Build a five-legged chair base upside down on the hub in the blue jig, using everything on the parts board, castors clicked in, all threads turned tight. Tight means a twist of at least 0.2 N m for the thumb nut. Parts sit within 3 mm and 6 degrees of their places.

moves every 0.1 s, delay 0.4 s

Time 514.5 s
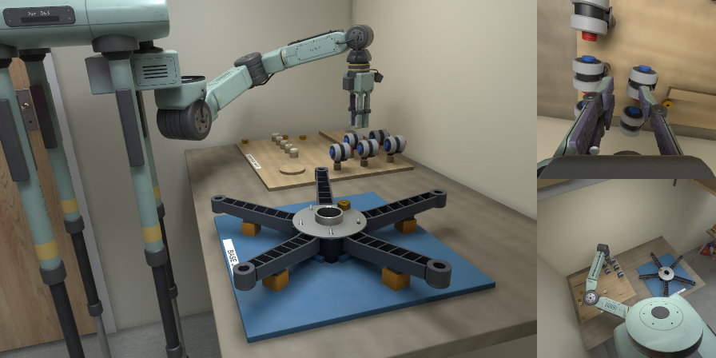C520 R568568556499600499458500591033e486528586

R508532526e501517502
R506527516e502513501
R503518507e500508501
R502508502
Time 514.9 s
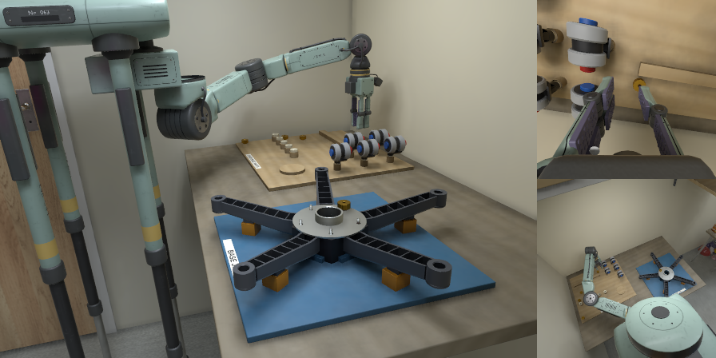C520 R573576579500600499459500591033e485532587

hold
R500501500
hold
R500500500500500500505
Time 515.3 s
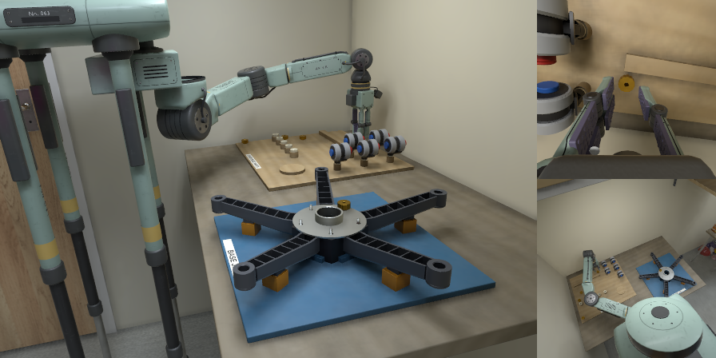C520 R575586586499600500460500591033e486538588

R500502500
R500505500
R500511500
R500514500499500499500
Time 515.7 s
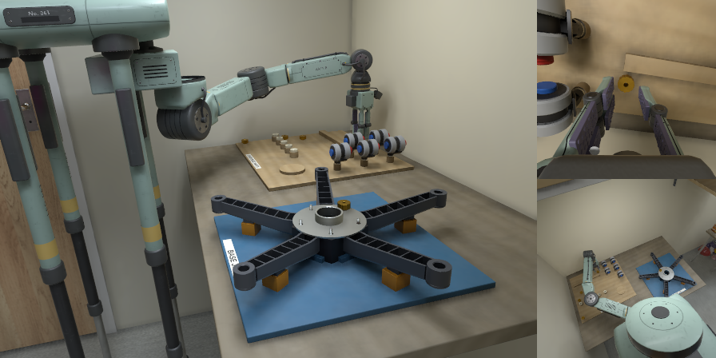C520 R575587586500600500460500591033e486538588

R500515500
R500513500
R500510499
R500506500
